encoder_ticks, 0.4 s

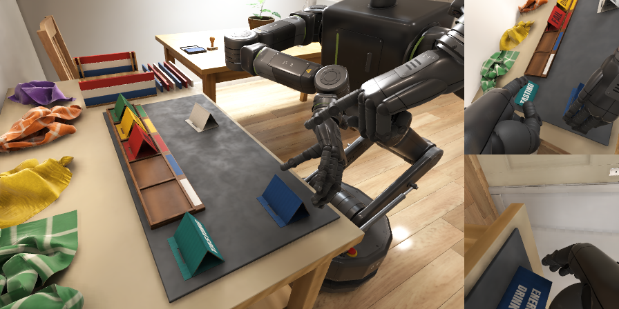R joints 97 -6 -93 98 30 -66 14, 480 225 798, 71 -5 -70, 5 100 -2, 96, tips 15 -12 123, 21 105 124, 4 106 126, -12 106 122, -28 104 103. L joints 85 70 -37 109 97 -94 -2, 463 330 948, -6 6 -100, -76 64 9, 0, tips 26 -83 87, 27 -144 97, 5 -40 64, -10 -38 58, -21 -38 54. Torso joints 136. Base. Camera 812 517 1162, -40 -71 -58, -88 48 2
3152,1983,985,3167,2393,1302,2206,96,15,-12,123,21,105,124,4,106,126,-12,106,122,-28,104,103,3017,2849,1630,3287,3155,982,2020,0,26,-83,87,27,-144,97,5,-40,64,-10,-38,58,-21,-38,54,136,0,0,2048

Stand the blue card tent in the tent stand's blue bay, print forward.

3097,1994,995,3121,2355,1340,2160,96,15,-12,123,21,106,125,4,106,126,-12,106,122,-29,105,103,3019,2850,1632,3287,3156,981,2021,0,27,-83,87,27,-144,97,5,-40,64,-10,-37,59,-21,-38,54,135,0,0,2048
